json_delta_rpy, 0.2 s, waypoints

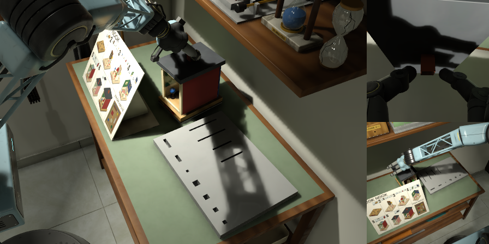R 824 261 255, 64 21 -74, -25 97 5, 38, tips 0 -32 176, 30 108 170, 0 30 178, -30 108 169. Base. Camera 374 -699 973, 28 64 -71, 92 -40 0

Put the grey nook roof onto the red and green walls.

{"arm": {"position": {"x": -6.7, "y": -2.7, "z": 36.0}, "grip": 0.30, "thumb": {"thumb_x": 0.0, "thumb_y": -4.8, "thumb_z": -0.1}, "index": {"index_x": 0.0, "index_y": 14.4, "index_z": -11.0}, "middle": {"middle_x": 0.0, "middle_y": 4.0, "middle_z": -0.2}, "ring": {"ring_x": 0.0, "ring_y": 14.2, "ring_z": -9.9}}, "base": {"forward": 0.1, "left": 0.0, "turn_left": 0.0}}
